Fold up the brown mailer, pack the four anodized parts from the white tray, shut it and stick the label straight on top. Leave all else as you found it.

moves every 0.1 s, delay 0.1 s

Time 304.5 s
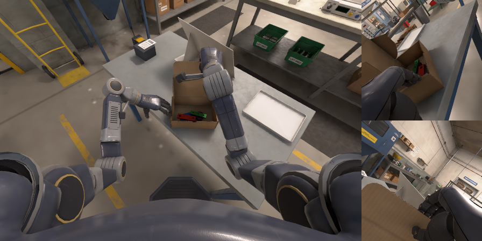C561 R518594364502581559502441581015t515531624i521562625m504560625r488563621l472564610e550626271 L467644334518598502402518496096t515512623i521396625m504394625r488394621l472395602e433627266 E500560

Rt500504500i500495500m500495500r500496500l500494500
Rt500499500i500495500m500495500r500496500l500499500
Ri500495500m500495500r500496500
Ri500495500r500496500
Ri500495500r500496500
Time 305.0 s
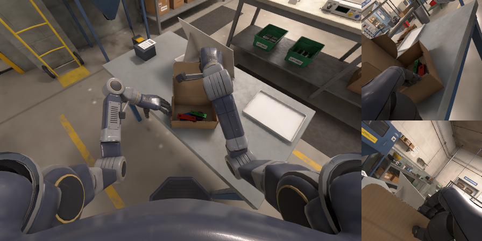C561 R518594364502581558502441581007t515531624i521555626m504552626r488557621l472561610e550626272 L467644334518598502402518496096t515512623i521396625m504394625r488394621l472395602e433627266 E500560

R501500499502500500500t501512497i499496498m500498499r500492500l501498499
R501501496508500500500t502522492i499491495m500496497l501497499
R501502492515500500500t503529488i499487493m500494496
R501502490518501500500i499490496r501495497
R501503490519501500500m500494497r501494497
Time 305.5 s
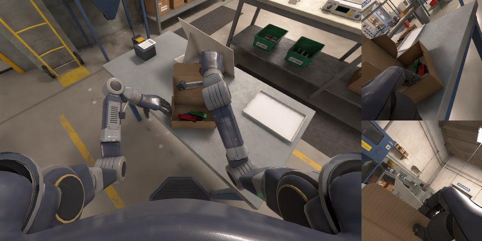C561 R518594362502572570502430572000t516535624i522550624m504550624r487551623l473560609e550629263 L467644334518598502402518496096t515512623i521396625m504394625r488394621l472395602e433627266 E500560

R501503491520500500500
R501504490520501499500i499489495l500497499
R501506490518501499500
R501507489516500500500
R501509489515500500500 Lm501510501
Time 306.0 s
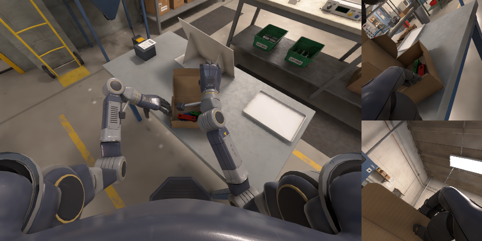C561 R518596357503545589501411545000t516535623i522551624m503550624r487551622l472560609e550632240 L467644334518598502402518496096t515512623i521396625m504394625r488394621l472395602e433627266 E500560

R501511490513501500500
R501514491511501501500 L500507499
R500516492510501501500t502524490i498491495m501493496r501493497 Lm501510502
R500517494508500501500
R500517496506500501500t502523491i499488495m501490495r502492496 Lm501510503
